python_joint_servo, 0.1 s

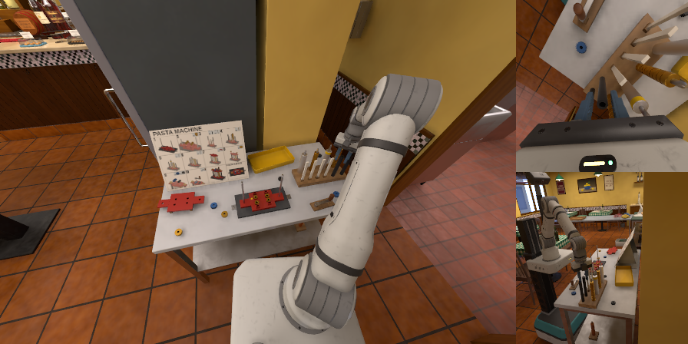R joints 28 36 90 0 53 8, 578 -275 148, 0 0 -100, 58 81 0, 31. Torso joints 532. Base. Camera 2 147 721, 66 -3 -75, -4 -100 0
arm.servo_j([0.486, 0.634, 1.576, -0.004, 0.933, 0.135])
arm.gripper.move(0.031)
torso.move(0.532)
base.move(0.000, 0.000, 0.000)

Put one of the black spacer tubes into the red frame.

arm.servo_j([0.486, 0.639, 1.579, -0.003, 0.924, 0.136])
